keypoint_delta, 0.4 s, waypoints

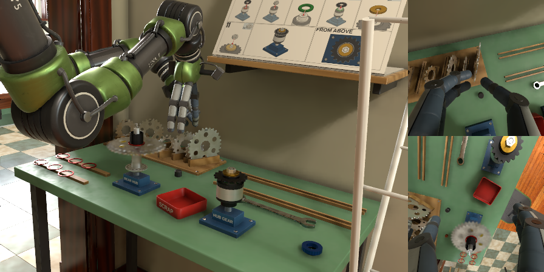R -30 235 936, 0 100 0, -27 0 -96, 126, tips 0 -75 146, 12 74 147, -12 74 147. L -22 292 1146, 37 90 25, 57 0 -82, 16, tips 0 17 145, 12 -16 146, -12 -16 146. Base. Camera 435, 1 28 96, 100 -5 0

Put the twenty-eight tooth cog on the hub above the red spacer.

R500500500500500499500500499i500500500m500500500 L518534517503496502510496496t500499500i500502500m500502500 B500500500
